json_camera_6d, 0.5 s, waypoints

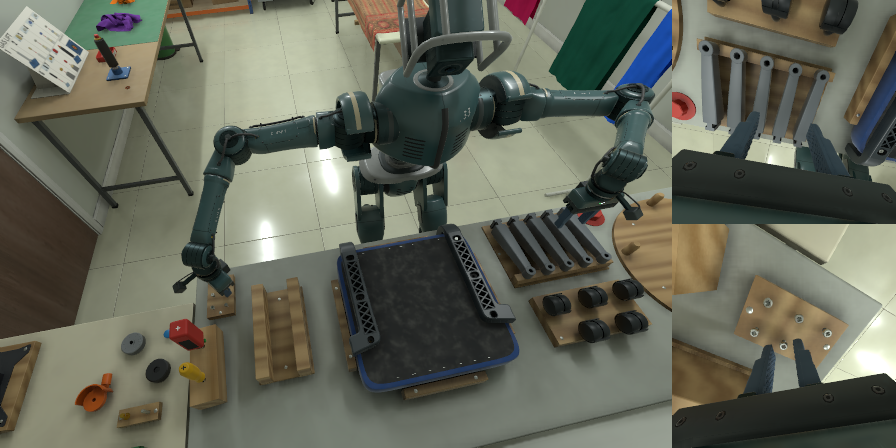R -337 197 993, 3 57 82, -78 -50 38, 24. L 640 -8 896, 3 58 82, -98 17 -9, 60. Base. Camera 968, -3 -58 -82
{"right": {"position": [-0.337, 0.197, 0.993], "rotation": [-0.627, 0.648, -0.433, -0.778, -0.500, 0.379], "gripper": 0.024}, "left": {"position": [0.640, -0.008, 0.896], "rotation": [0.189, 0.798, -0.572, -0.981, 0.172, -0.085], "gripper": 0.060}, "base": [0.000, 0.000, 0.000]}

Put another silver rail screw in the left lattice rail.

{"right": {"position": [-0.337, 0.204, 1.002], "rotation": [-0.626, 0.648, -0.434, -0.780, -0.499, 0.378], "gripper": 0.024}, "left": {"position": [0.640, -0.008, 0.896], "rotation": [0.189, 0.798, -0.572, -0.981, 0.172, -0.085], "gripper": 0.060}, "base": [0.000, 0.000, 0.000]}
